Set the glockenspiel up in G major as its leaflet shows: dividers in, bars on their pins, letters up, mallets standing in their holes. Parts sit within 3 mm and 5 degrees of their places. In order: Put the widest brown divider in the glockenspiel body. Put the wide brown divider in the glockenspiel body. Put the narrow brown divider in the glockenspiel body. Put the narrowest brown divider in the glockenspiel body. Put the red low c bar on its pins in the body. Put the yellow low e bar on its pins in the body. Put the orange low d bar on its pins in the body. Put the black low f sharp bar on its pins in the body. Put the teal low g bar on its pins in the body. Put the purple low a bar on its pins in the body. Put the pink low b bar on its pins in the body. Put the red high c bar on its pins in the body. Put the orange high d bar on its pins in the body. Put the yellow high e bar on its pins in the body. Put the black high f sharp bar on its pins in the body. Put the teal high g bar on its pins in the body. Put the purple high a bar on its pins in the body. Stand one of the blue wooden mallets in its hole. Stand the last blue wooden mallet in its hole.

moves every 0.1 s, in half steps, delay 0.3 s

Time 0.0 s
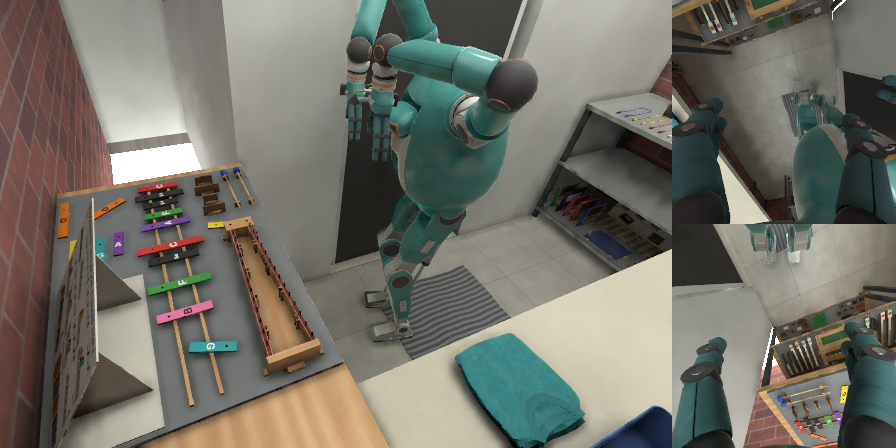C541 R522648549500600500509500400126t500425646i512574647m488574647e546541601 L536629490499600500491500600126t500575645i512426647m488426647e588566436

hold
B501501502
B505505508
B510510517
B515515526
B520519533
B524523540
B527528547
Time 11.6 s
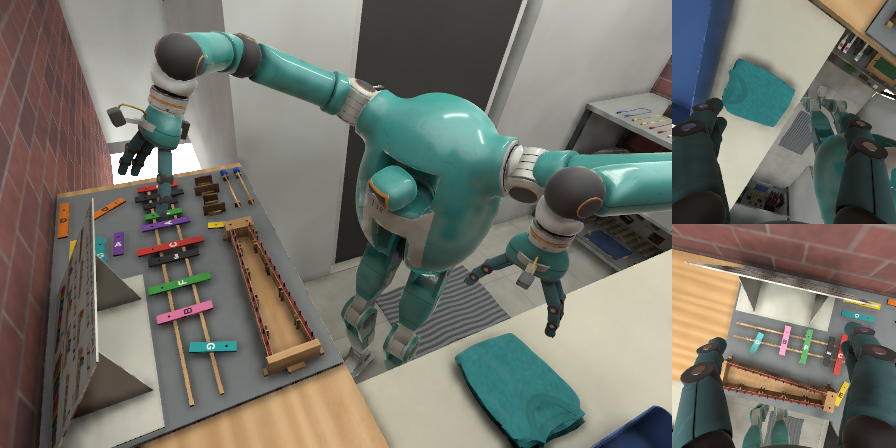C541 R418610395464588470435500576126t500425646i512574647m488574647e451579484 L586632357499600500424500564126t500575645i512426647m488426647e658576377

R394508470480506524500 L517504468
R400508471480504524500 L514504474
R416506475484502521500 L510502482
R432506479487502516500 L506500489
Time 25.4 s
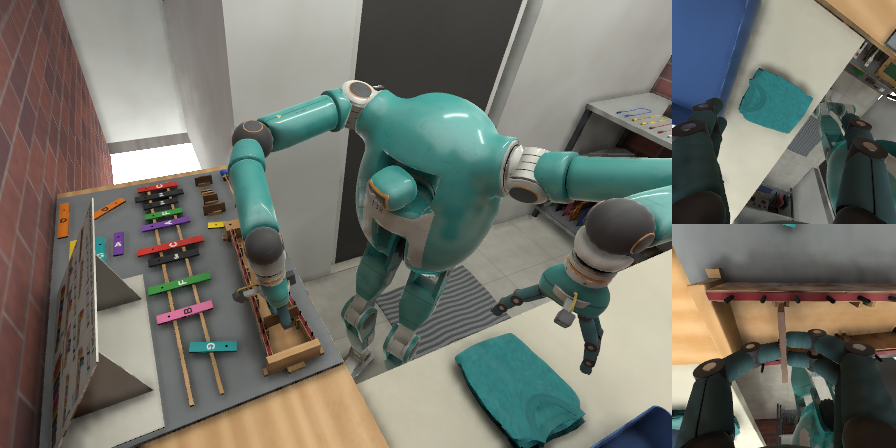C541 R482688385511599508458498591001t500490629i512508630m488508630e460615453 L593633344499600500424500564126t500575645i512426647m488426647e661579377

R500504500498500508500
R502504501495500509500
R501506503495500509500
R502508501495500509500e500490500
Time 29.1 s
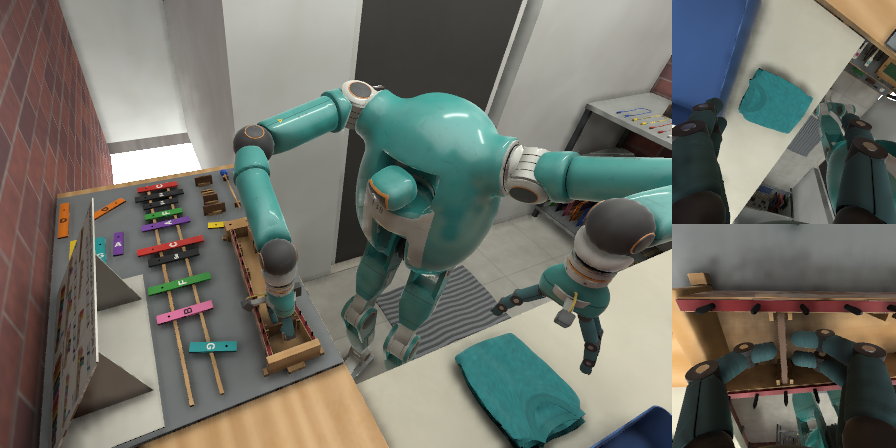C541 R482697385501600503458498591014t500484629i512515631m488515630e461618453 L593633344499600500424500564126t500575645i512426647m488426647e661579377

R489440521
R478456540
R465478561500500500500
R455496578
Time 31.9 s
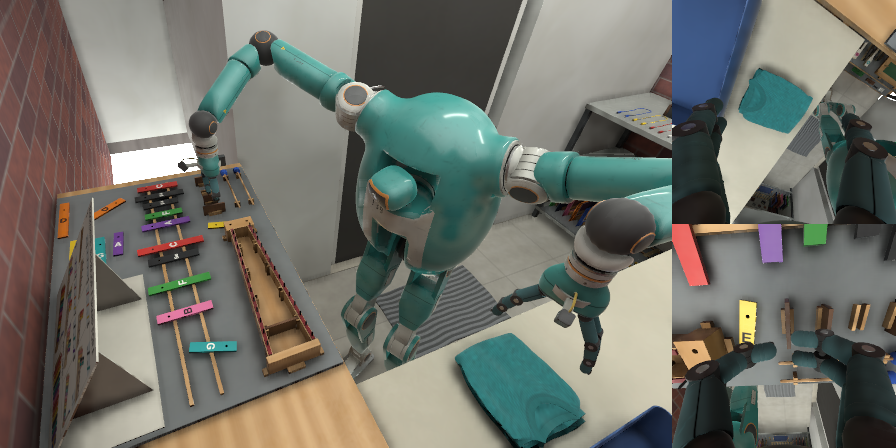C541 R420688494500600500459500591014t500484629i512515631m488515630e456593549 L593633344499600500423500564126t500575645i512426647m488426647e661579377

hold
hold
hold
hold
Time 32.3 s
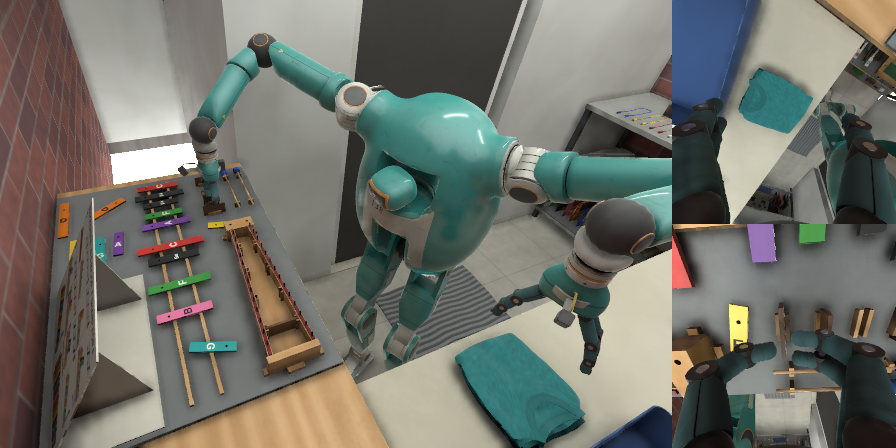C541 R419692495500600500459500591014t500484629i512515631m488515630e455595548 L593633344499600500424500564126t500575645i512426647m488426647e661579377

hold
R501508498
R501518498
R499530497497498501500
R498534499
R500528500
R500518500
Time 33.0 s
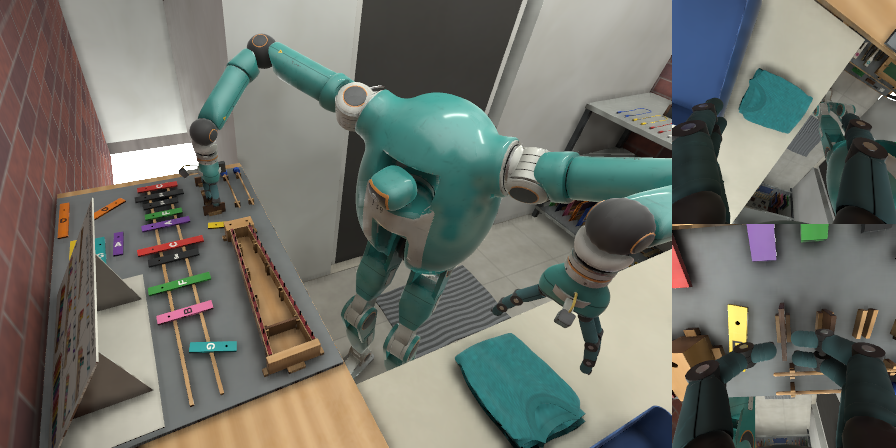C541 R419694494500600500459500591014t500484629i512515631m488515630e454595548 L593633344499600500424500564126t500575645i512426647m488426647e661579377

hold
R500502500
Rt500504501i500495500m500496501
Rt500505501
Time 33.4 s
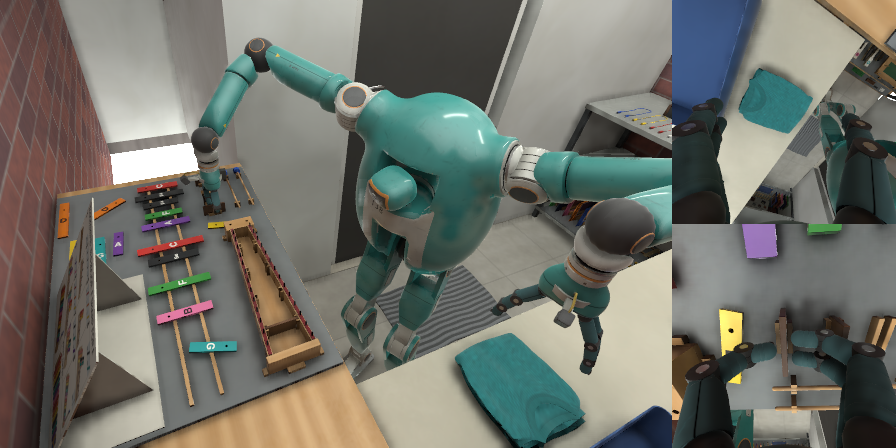C541 R419700494500600499458501591014t500484629i512515631m488515630e453598546 L593633344500600500424500564126t500575645i512426647m488426647e661579377

Ri500495499m500495500
Rt500504500i500494500m500494500
Rt500504500i500495500m500494500
Rt500499500i500499500m500495500
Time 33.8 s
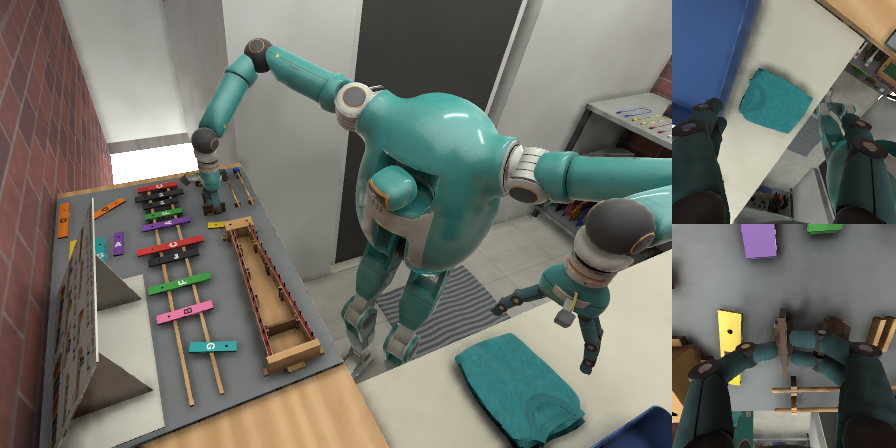C541 R419700494500600499458501591009t500486630i512512631m488513631e453598546 L593633344499600500424500564126t500575645i512426647m488426647e661579377

Rt500503497i500497498m500497498
Rt500507493i500494495m500495495
Rt500512491i500492494m500493494
R500496500t500510493
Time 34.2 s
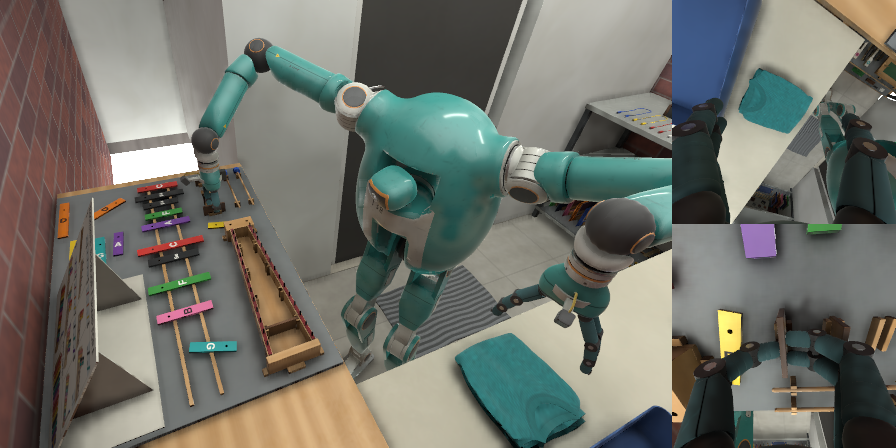C541 R419700494500600499458501591003t500489631i512509632m488509632e453598546 L593633344499600500424500564126t500575645i512426647m488426647e661579377

R500492500t500510494i500492496m500492496
R500484500t500510495
R500476500
R500456500501500498500
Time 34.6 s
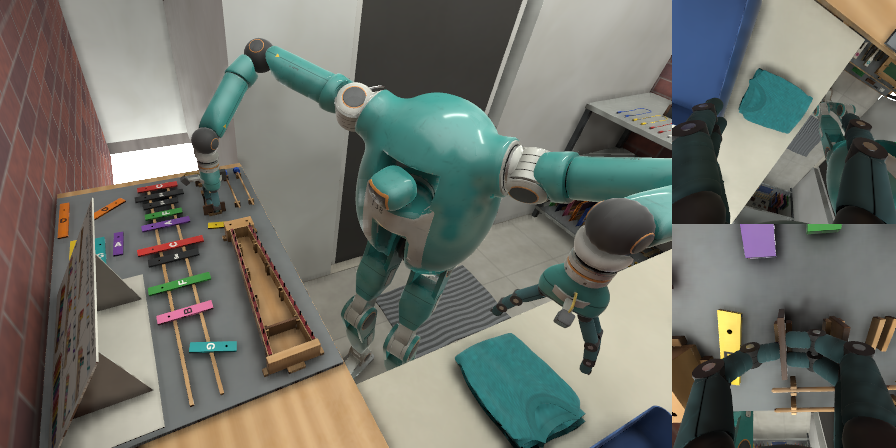C541 R419700494500600499458501591001t500490628i512508630m488508630e453598546 L593633344500600500424500564126t500575645i512426647m488426647e661579377

R502438496
R509430487502500496500
R517434473
R530452448502500496500
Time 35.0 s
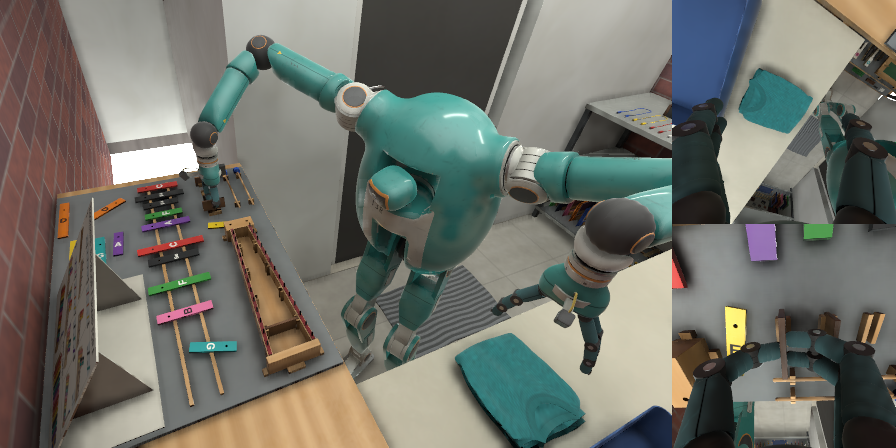C541 R419694494500600499458501591001t500490629i512508630m488508630e454595548 L593633344499600500424500564126t500575645i512426647m488426647e661579377

R543474428502500496500
R550492416502500496500e467508452
R554498409502500496500
R556498405502500496500i500491495
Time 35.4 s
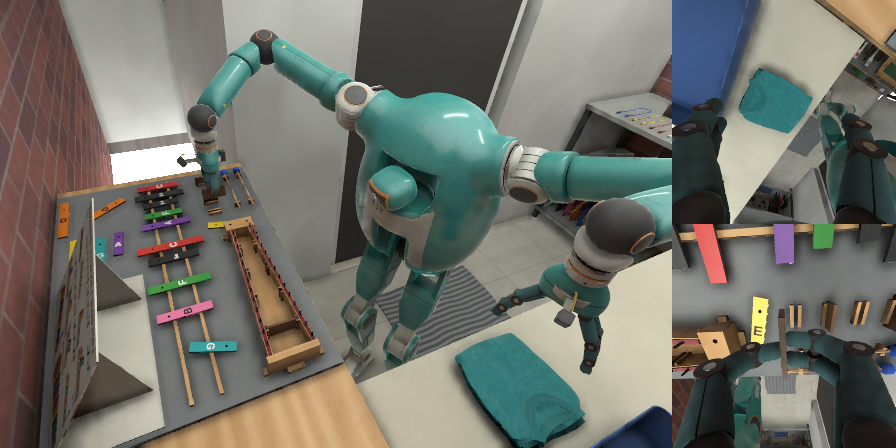C541 R423680488502600500458501591001t500490629i512508630m488508630e455593548 L593633344499600499424500564126t500575645i512426647m488426647e661579377

R558502409502500496500
R557500408502500496500
R557498408500500496500
R555500407500500496500e480512412
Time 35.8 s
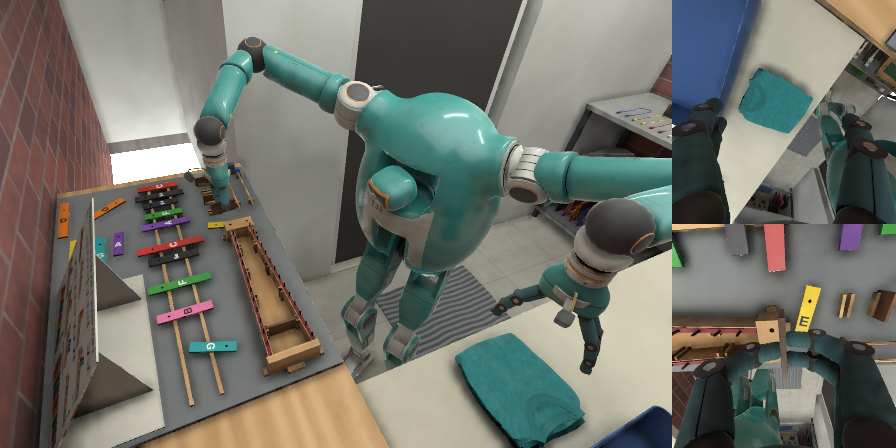C541 R435679468504600502458500591001t500490629i512508630m488508630e448596536 L593633344500600500423500564126t500575645i512426647m488426647e661579377

R557500408500500496500
R557500408
R555500407502500496500
R555500407
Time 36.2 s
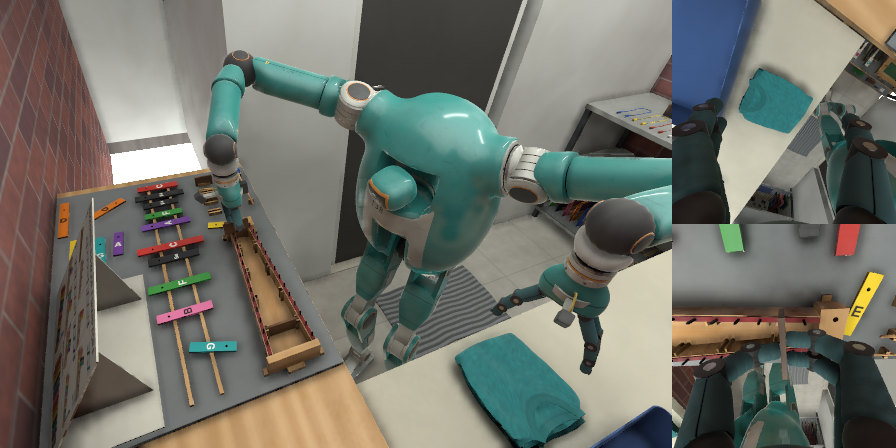C541 R447679448507600503458500591001t500490629i512508630m488508630e442599518 L593633344500600499424500564126t500575645i512426647m488426647e661579377

R557500408500500496500
R554500413
R549500417501500498500e523506412
R540510435501500498500e523508428
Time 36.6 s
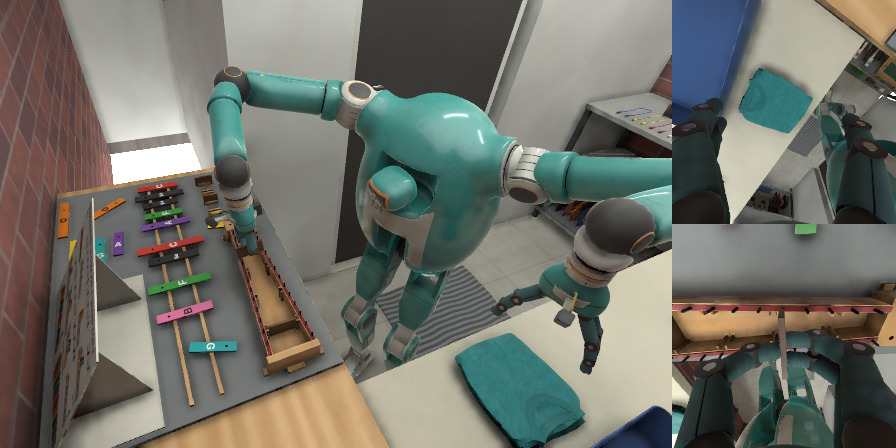C541 R460679427509599505458500591001t500490629i512508630m488508630e442603496 L593633344500600499424500564126t500575645i512426647m488426647e661580377

R527522455
R512528477
R505524491498502499500
R501514498
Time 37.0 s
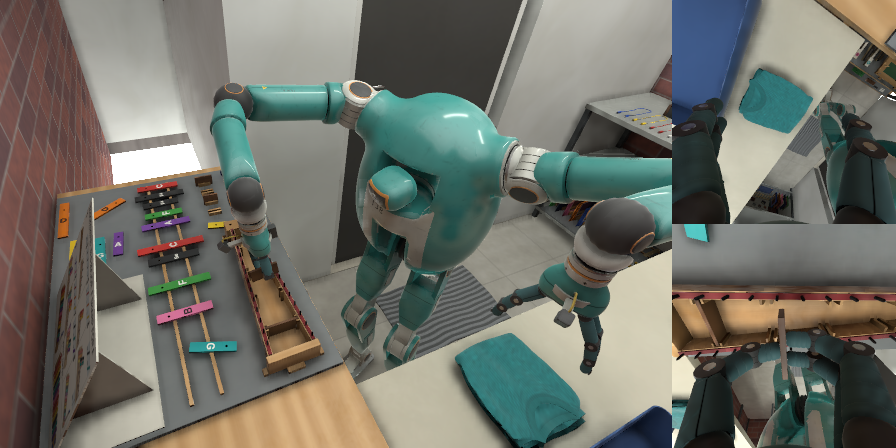C541 R470680410511599506458500591001t500490629i512508630m488508630e446606477 L593633344500600499424500564126t500575645i512426647m488426647e661579377

R500508500
hold
R500502500
hold
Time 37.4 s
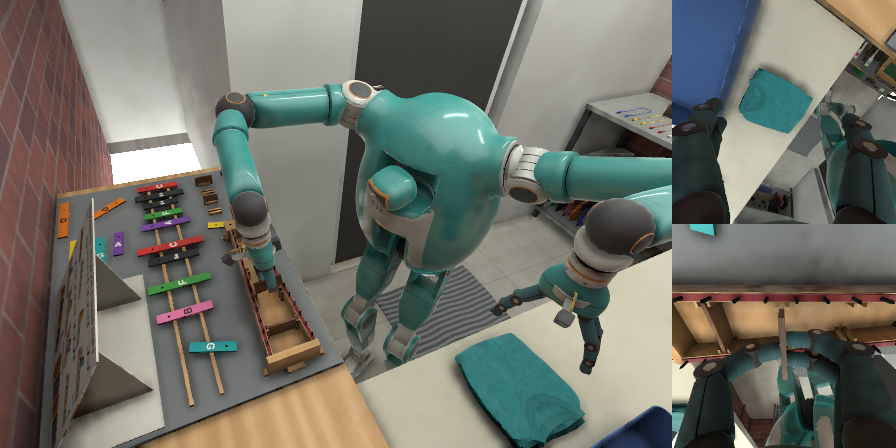C541 R472685406512599505459500591001t500490629i512508630m488508630e447609474 L593633344500600500424500564126t500575645i512426647m488426647e661579377

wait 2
R500500500502498501500
R500504500
R498506499504500502500
R498506499504500502500
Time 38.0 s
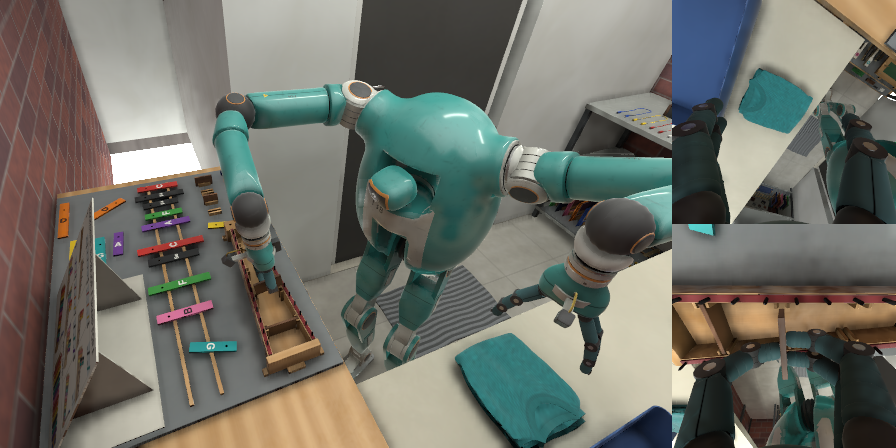C541 R472685406512599505459501591001t500490629i512508630m488508630e447609474 L593633344499600500424500564126t500575645i512426647m488426647e661579377

R501506498502498501500
R500508500
R498508499
R496506498t500509495i500490494m500491495
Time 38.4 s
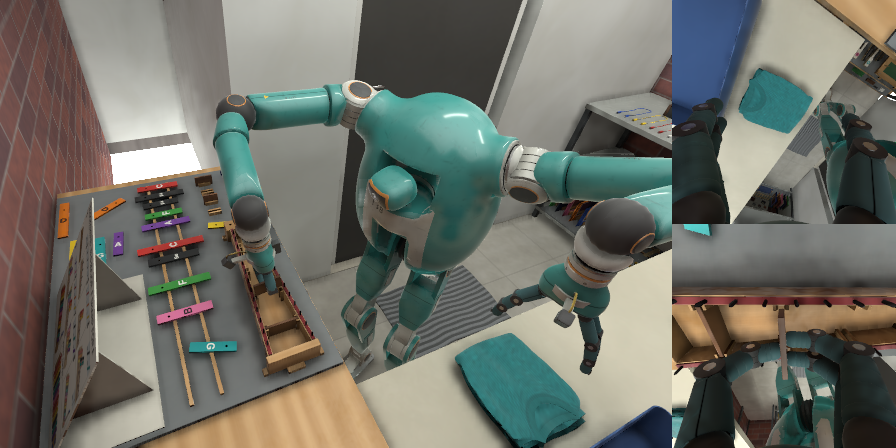C541 R472686406511599507458498591001t500490629i512508630m488508630e448609473 L593633344499600500423500564126t500575645i512426647m488426647e661579377

hold
R496502498499500502500
R498502499498500504500
R500502500496500507500
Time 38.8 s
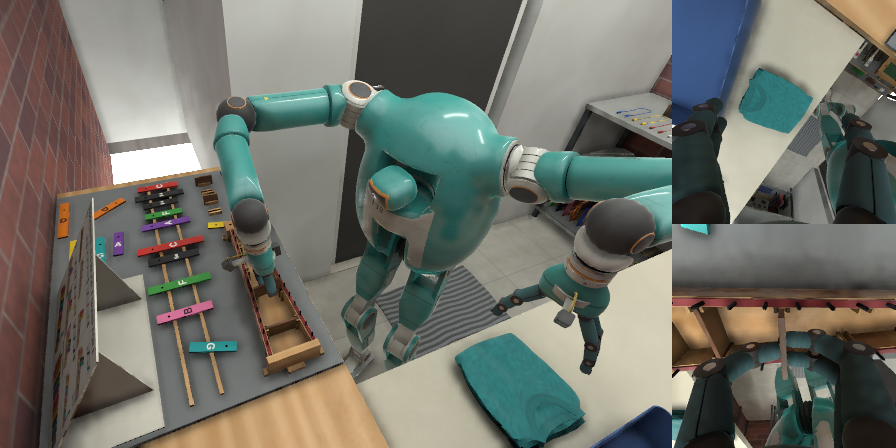C541 R472688406511599508457498590001t500490629i512508630m488508630e448610472 L593633344499600500424500564126t500575645i512426647m488426647e661579377

R502504501494500511500
R502506501494500511500
R502508501497500510500
R502510501497500510500
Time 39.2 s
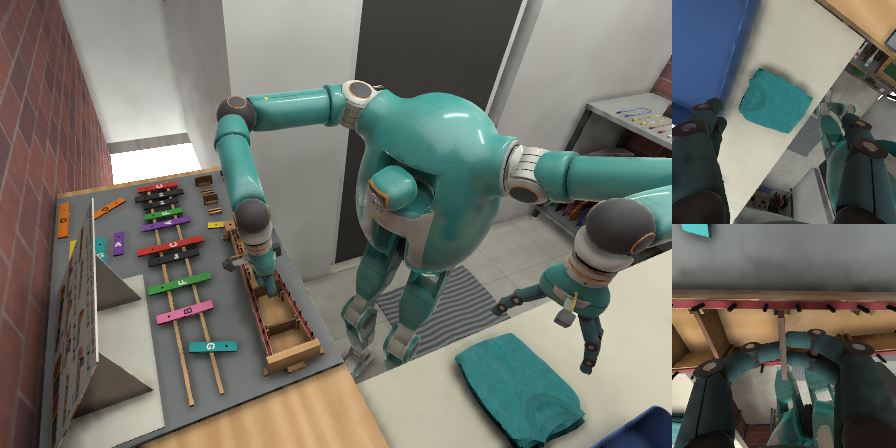C541 R472688406508599506457498590001t500490629i512508630m488508630e448610472 L593633344499600500424500564126t500575645i512426647m488426647e661579377

R504510502496500507500
R502510501
R502512501
R500512500
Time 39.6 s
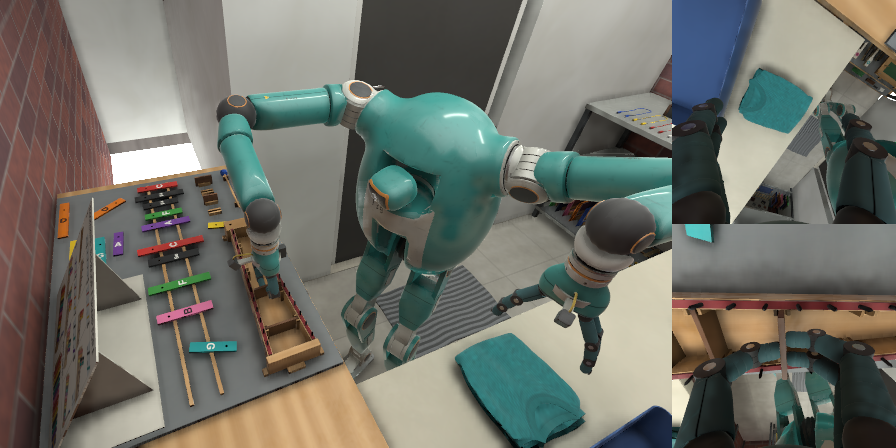C541 R472690406500600503457497590001t500490629i512508630m488508630e448609472 L593633344499600500423500564126t500575645i512426647m488426647e661579377

R500512500
R502510501
R502510501
R500510500
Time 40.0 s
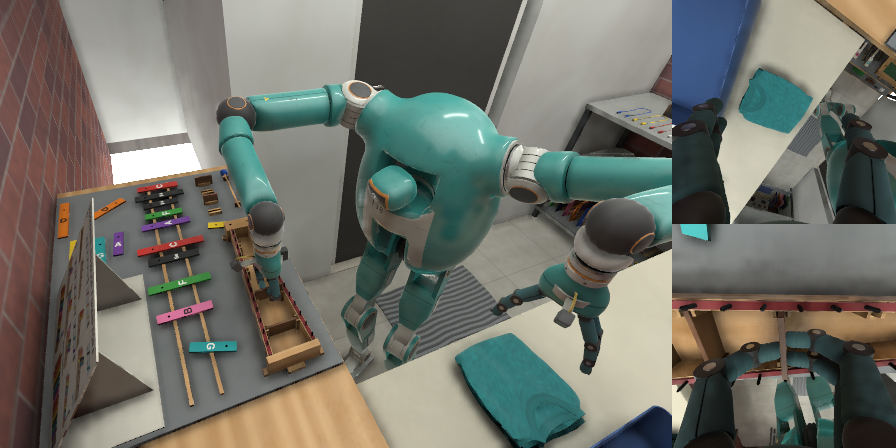C541 R472692406499600502457498590001t500490629i512508630m488508630e448610472 L593633344500600500424500564126t500575645i512426647m488426647e661579377

R500512500
R500512500
R500510500
R500510500
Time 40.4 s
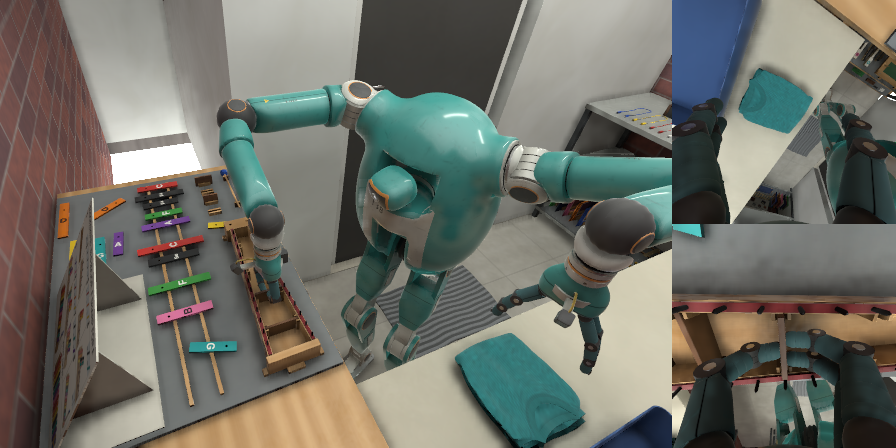C541 R472695406499600502457498590001t500490629i512508630m488508630e448612472 L593633344499600500424500564126t500575645i512426647m488426647e661579377

R500508500
R500504500
hold
hold
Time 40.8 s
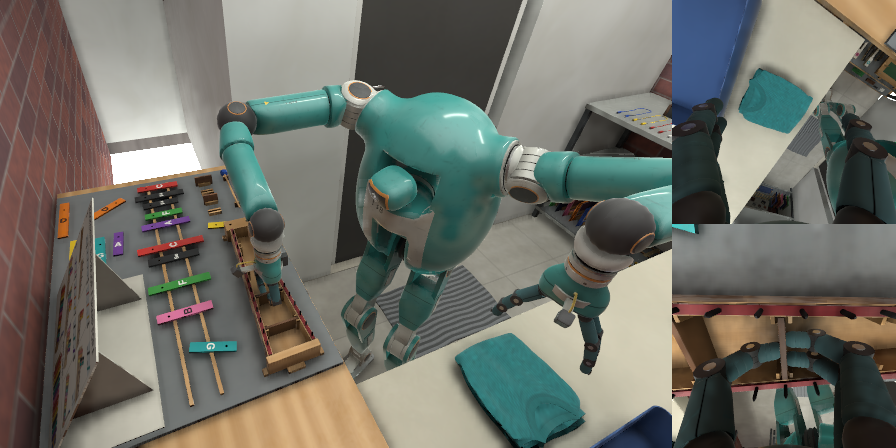C541 R472697406499600502457498590001t500490629i512508630m488508630e448613472 L593633344499600500424500564126t500575645i512426647m488426647e661579377

Rt500504498i500495497m500496498
Rt500500501i500499500m500499500
Rt500498500i500501500m500501500
Rt500497500i500503500m500503500
Rt500496499i500504499m500504499
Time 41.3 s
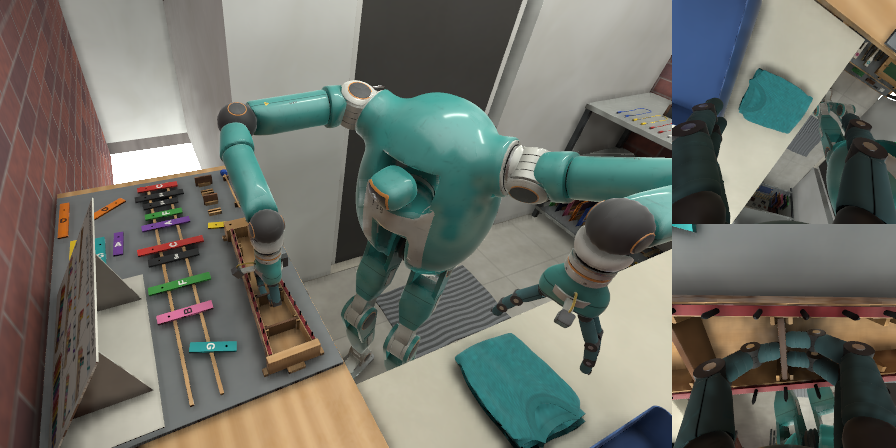C541 R472698406499600502457498590001t500490629i512508630m488508630e448613471 L593633344499600500423500564126t500575645i512426647m488426647e661579377

Rt500495500i500506500m500506500
Rt500497500
hold
hold
hold
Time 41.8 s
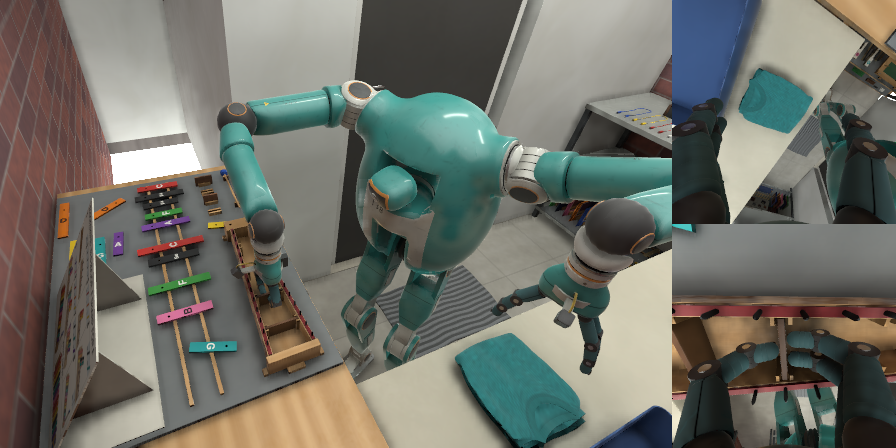C541 R472698406499600502457498590010t500485629i512512630m488512630e448613471 L593633344500600500424500564126t500575645i512426647m488426647e661579377

R500496500
R500486500
R500470500
R500452500
R497440505
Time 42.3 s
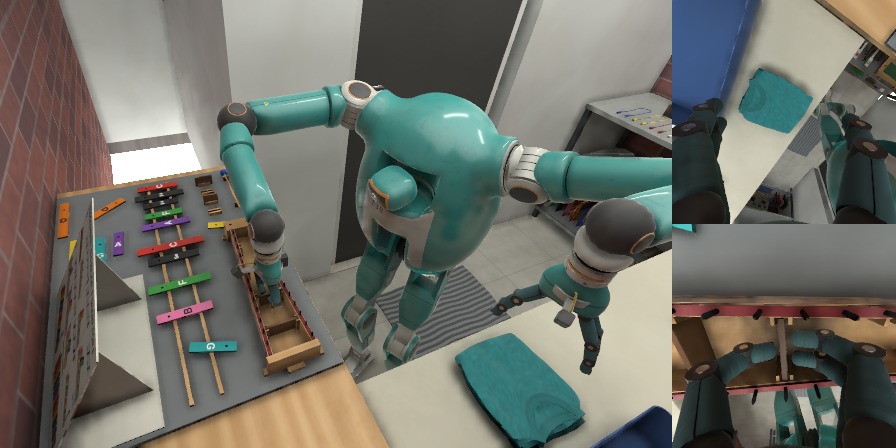C541 R472697407499600502457498590015t500484629i512515630m488515631e448613471 L593633344499600500424500564126t500575645i512426647m488426647e661579377

R490440518
R481454535e487464541
R470476556
R460492574
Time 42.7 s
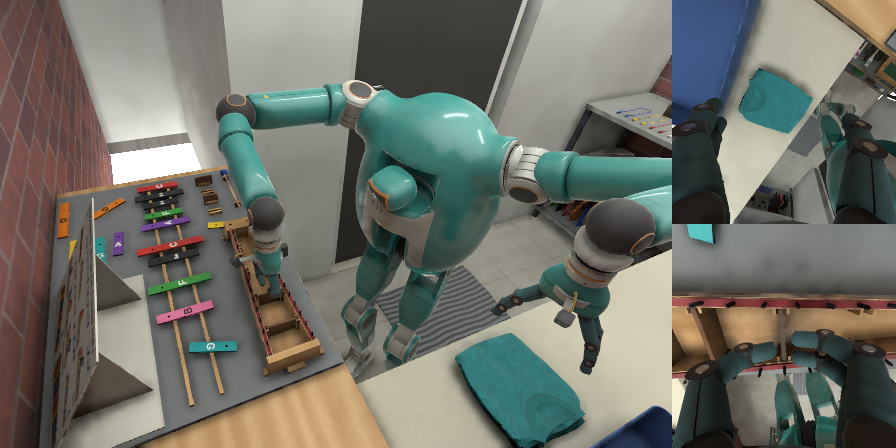C541 R472688407499600502457498590015t500484629i512515630m488515631e447608473 L593633344499600500424500564126t500575645i512426647m488426647e661579377

R452502585500500500500
R449502591
R449504591
R450504589
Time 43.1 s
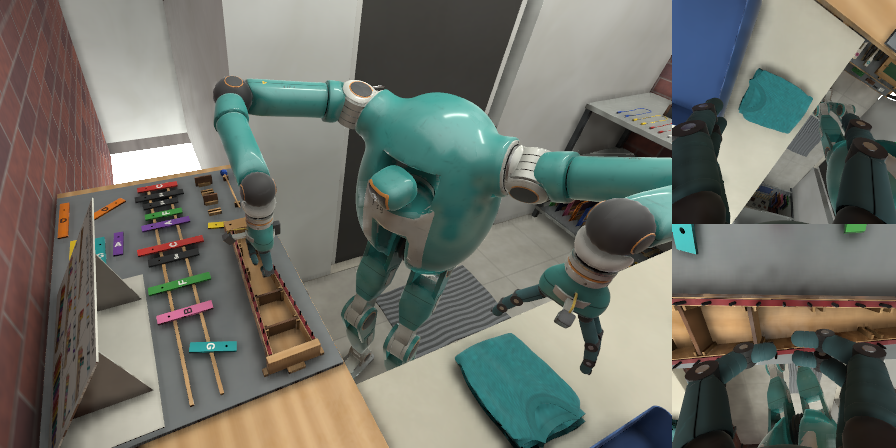C541 R466681418499600502457498590015t500484629i512515630m488515631e444602486 L593633344499600500424500564126t500575645i512426647m488426647e661579377

R449504591
R449502591e511480593
R450502589500502500500
R450504589
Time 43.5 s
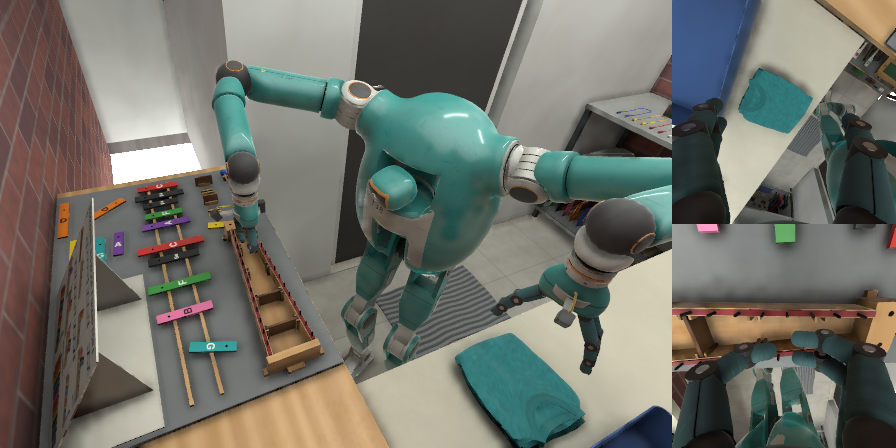C541 R455682438499600501458499591015t500484629i512515630m488515631e441601508 L593633344499600500424500564126t500575645i512426647m488426647e661579377

R449504591
R449504591
R450504589
R451504590500500500500
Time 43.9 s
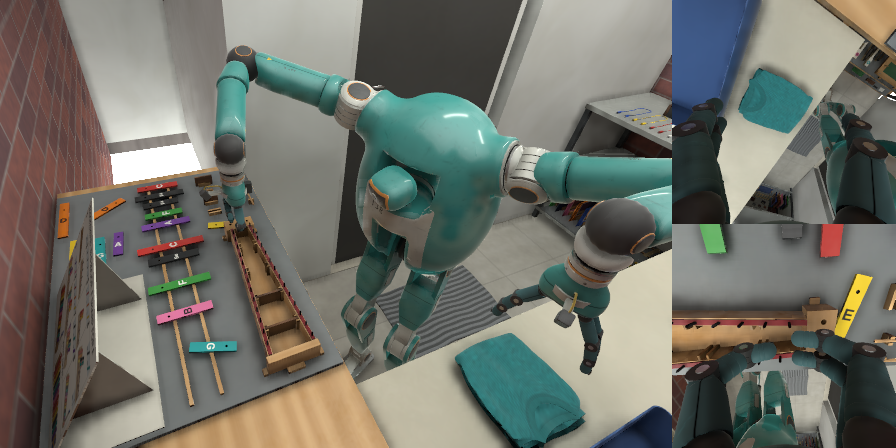C541 R443682458499600501458499591015t500484629i512515630m488515631e445597528 L593633344499600500423500564126t500575645i512426647m488426647e661579377

R449502591
R449502591
R450504589
R450504589
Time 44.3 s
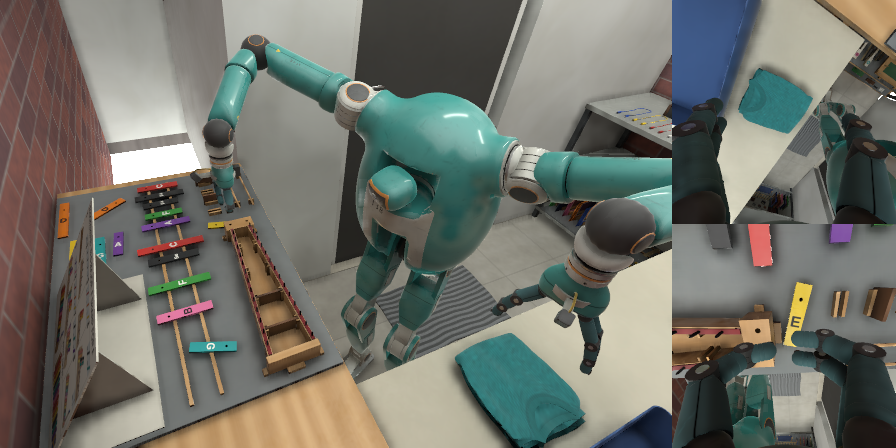C541 R433683478499600501458499591015t500484629i512515630m488515631e452594544 L593633344499600500424500564126t500575645i512426647m488426647e661579377

R449502591500500500500
R449502591
R449504591500500500500
R451504587
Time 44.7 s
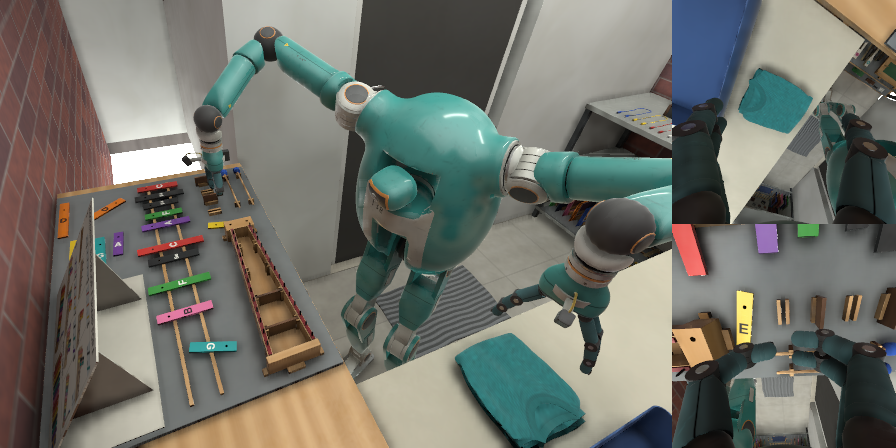C541 R421684498499600500458499591015t500484629i512515630m488515631e459591553 L593633344499600500423500564126t500575645i512426647m488426647e661579377

R452504585500500500500
R457508575
R466518559500500500500
R477526538
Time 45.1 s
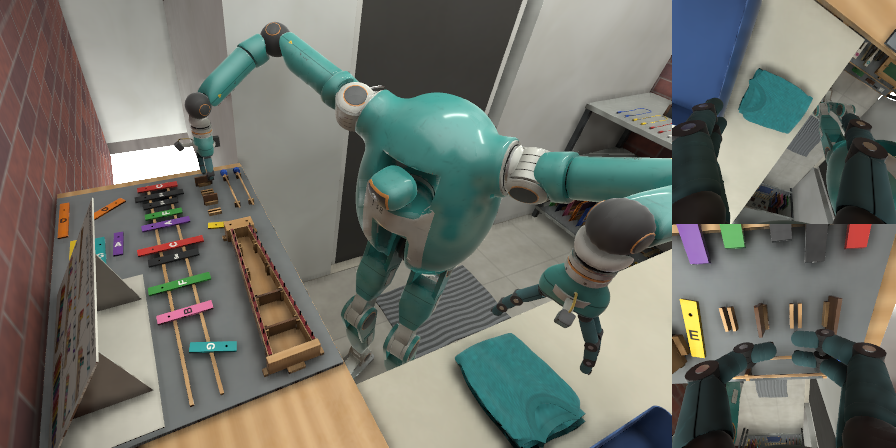C541 R410684518500600500458500591015t500484629i512515630m488515631e463589557 L593633344499600500423500564126t500575645i512426647m488426647e661579377

R489530517
R497526505
R499516502
R500508500
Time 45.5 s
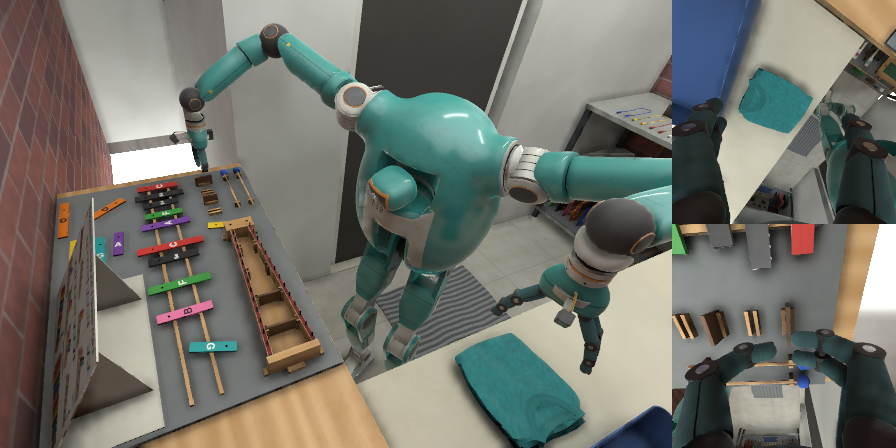C541 R403688531500600500458500591015t500484629i512515630m488515631e462590556 L593633344499600500424500564126t500575645i512426647m488426647e661579377

hold
hold
hold
hold
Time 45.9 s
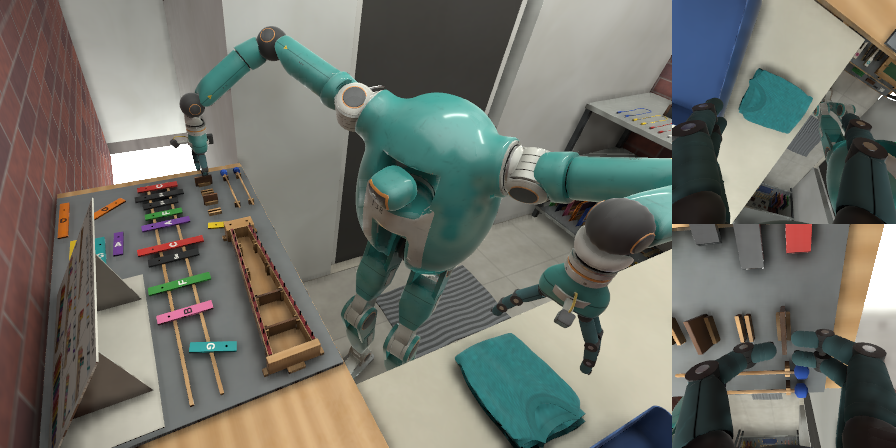C541 R402692532500600500458500591015t500484629i512515630m488515631e460592555 L593633344499600500424500564126t500575645i512426647m488426647e661579377

hold
R500508500
R498520499
R496530500
R496534500
R498528499
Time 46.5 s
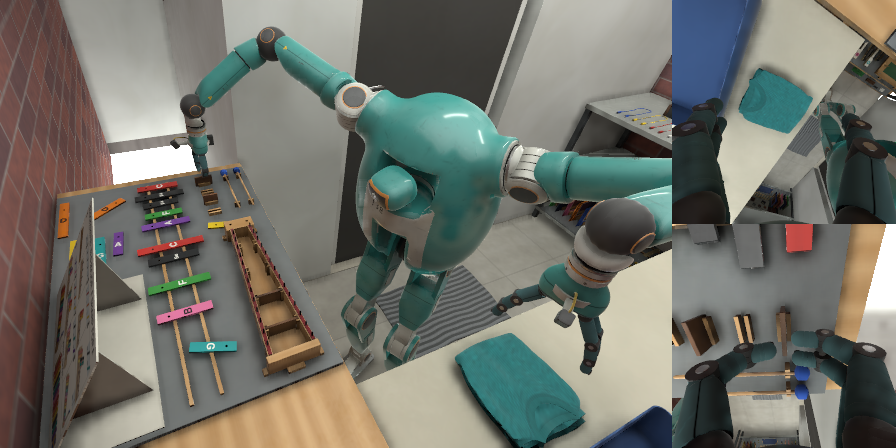C541 R402693532500600500458500591015t500484629i512515630m488515631e460592555 L593633344499600500424500564126t500575645i512426647m488426647e661579377

R500516500
R500506500
R500502500
hold
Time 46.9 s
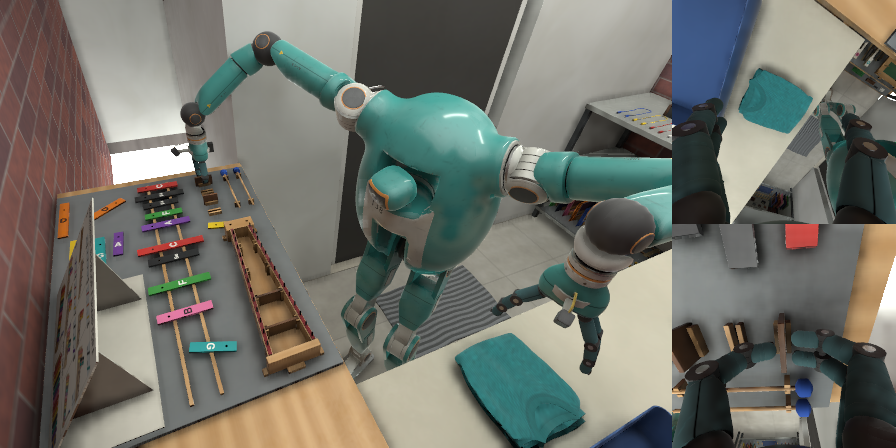C541 R402699532500600500458500591015t500484629i512515630m488515631e458595553 L593633344500600500424500564126t500575645i512426647m488426647e661579377

Rt500506500i500495500m500495500
hold
Ri500495500m500495500
Rt500504500i500495500m500495500
Rt500503500i500495500m500495500
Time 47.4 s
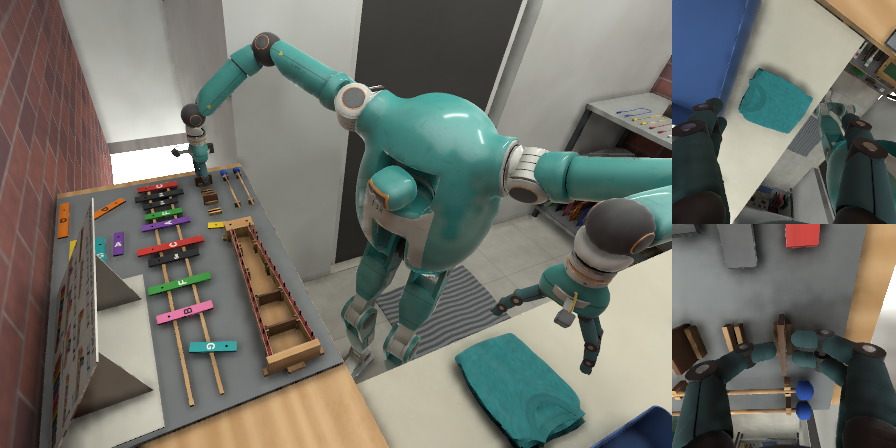C541 R402700532500600500458500591013t500485629i512515630m488515631e457595552 L593633344499600500424500564126t500575645i512426647m488426647e661579377

Rt500499500i500499500m500499500
Rt500503497i500497498m500497498
Rt500507494i500494495m500494495
Rt500511492i500492494m500492494
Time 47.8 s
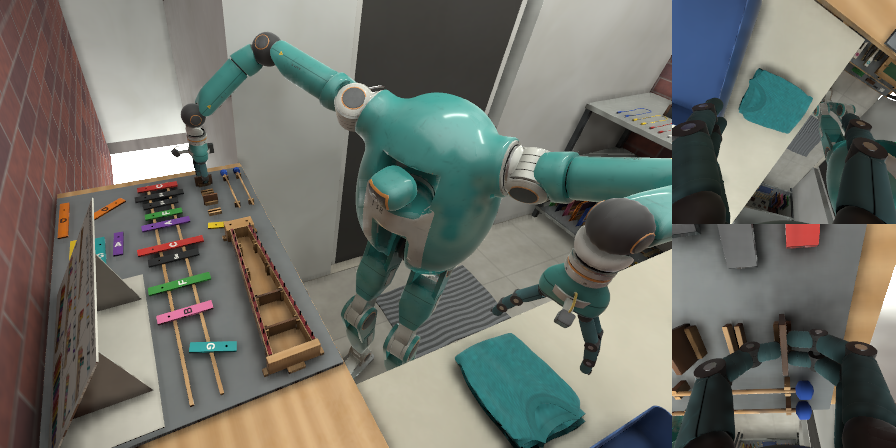C541 R402700532500600500458500591003t500490630i512509631m488510631e457595552 L593633344499600500424500564126t500575645i512426647m488426647e661579377

Rt500509494i500493496
R500498500t500510494i500492496m500492496
R500496500
R500490500
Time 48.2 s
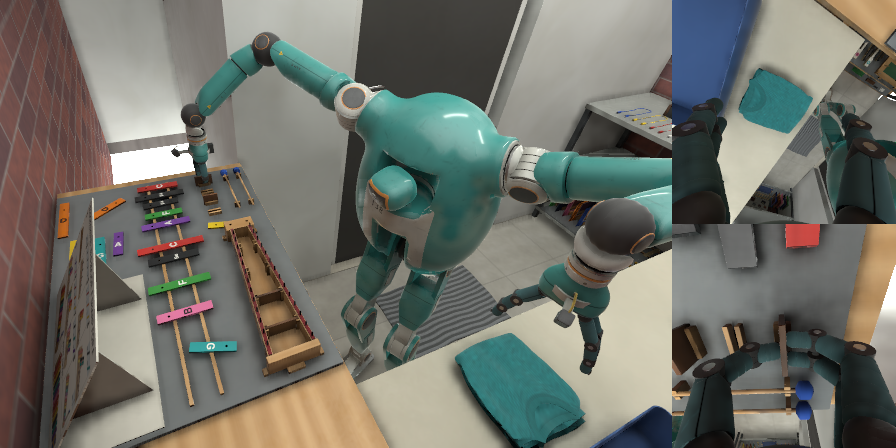C541 R402700532500600500458500591001t500490628i512508629m488508630e457595552 L593633344500600500424500564126t500575645i512426647m488426647e661579377

R500482500
R500468500499500497500
R500450500
R503434495501500498500
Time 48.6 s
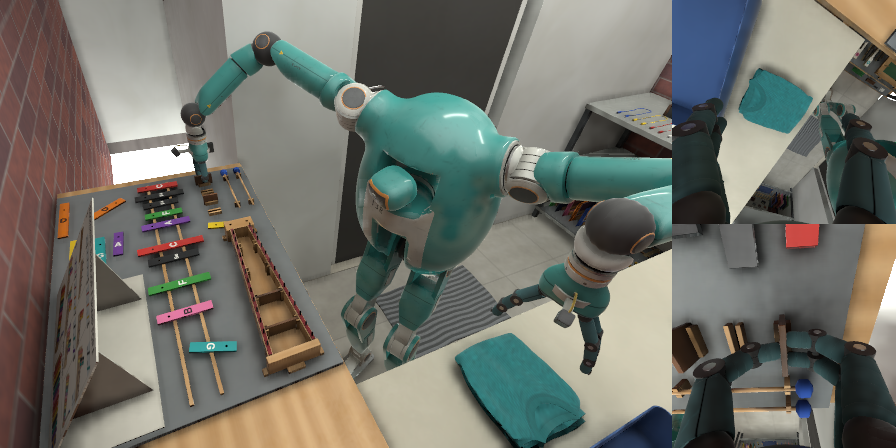C541 R402699532500600500458500591001t500490628i512508630m488508630e458594553 L593633344499600500424500564126t500575645i512426647m488426647e661579377

R510428485502500496500
R521438466502500496500
R533460443502500496500e509498509
R543480425502500496500
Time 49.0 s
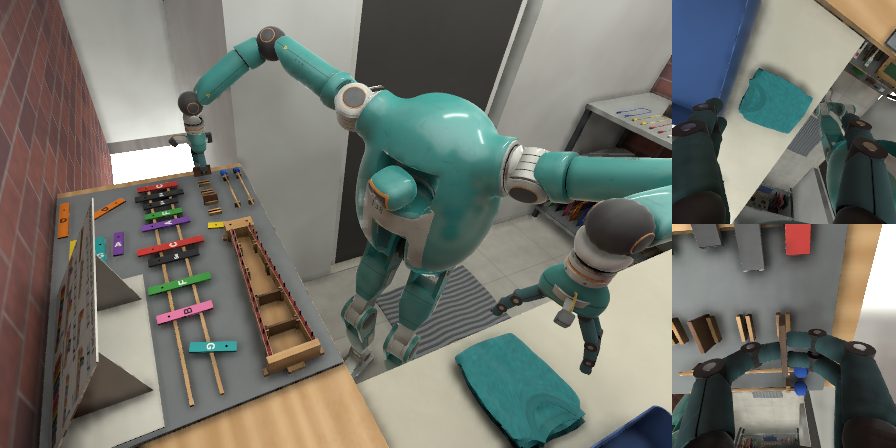C541 R402689532501600500458500591001t500490628i512508630m488508630e461591555 L593633344499600500424500564126t500575645i512426647m488426647e661579377

R549492413502500496500
R553500410
R553502410502500496500
R553500410503500495500
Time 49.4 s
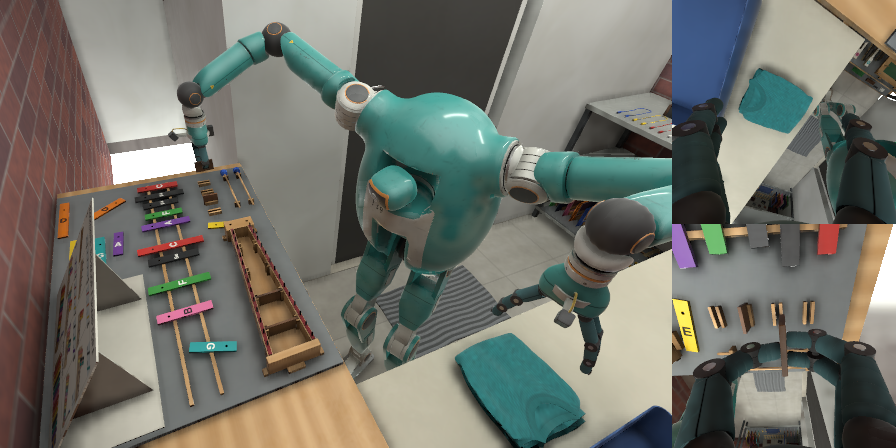C541 R409679520503600501458500591001t500490628i512508630m488508630e463589557 L593633344500600500423500564126t500575645i512426647m488426647e661579377

R554500409
R554500409500500496500
R553500410
R551500409500500496500
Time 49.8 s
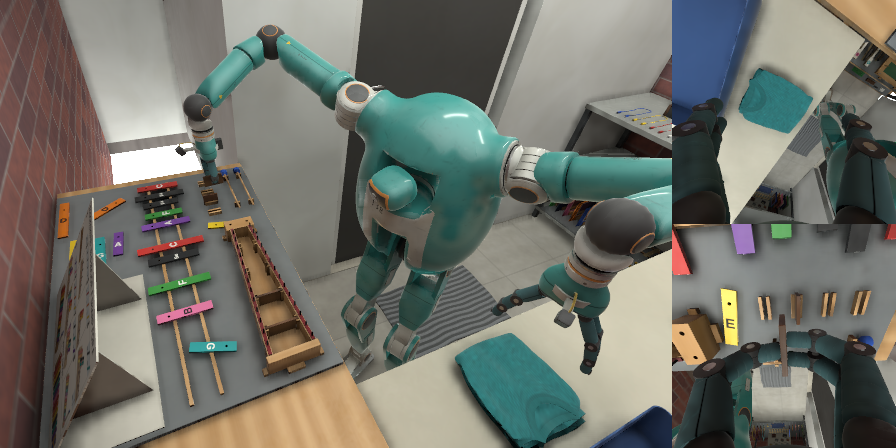C541 R420679500506600503458500591001t500490628i512508630m488508630e459591553 L593633344500600500423500564126t500575645i512426647m488426647e661579377

R552500408
R554500409502500496500e466508432
R553500410502500496500
R551498409500500496500
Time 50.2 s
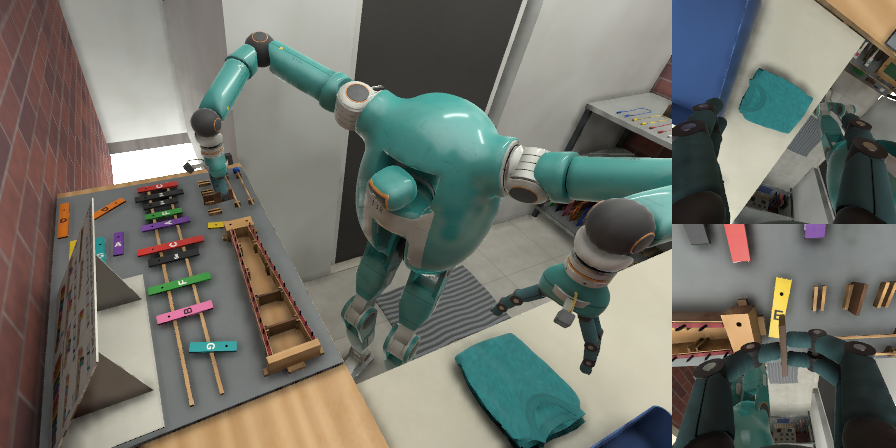C541 R432679480508600504458500591001t500490628i512508630m488508630e452594543 L593633344500600499424500564126t500575645i512426647m488426647e661579377

R553500410500500496500
R554500409500500496500
R552500408
R550500411502500496500
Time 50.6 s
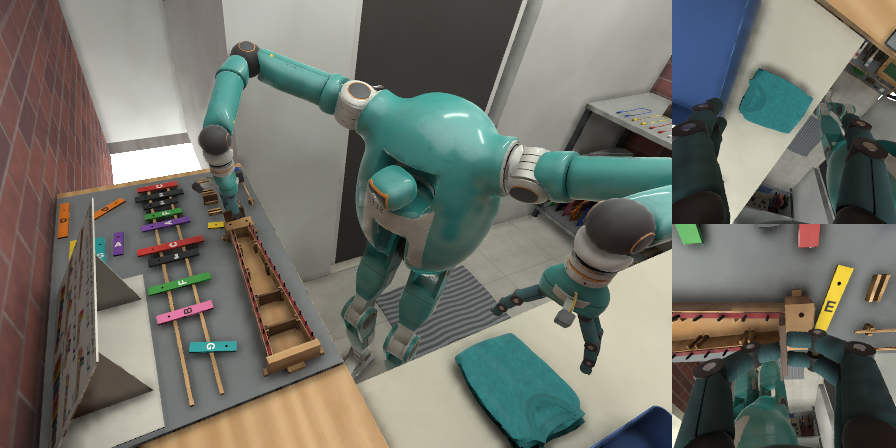C541 R444679460511599505458500591001t500490628i512508630m488508630e445596527 L593633344500600500424500564126t500575645i512426647m488426647e661579377

R549500417e496508411
R542508432499500497500
R529520450499500497500
R516524470
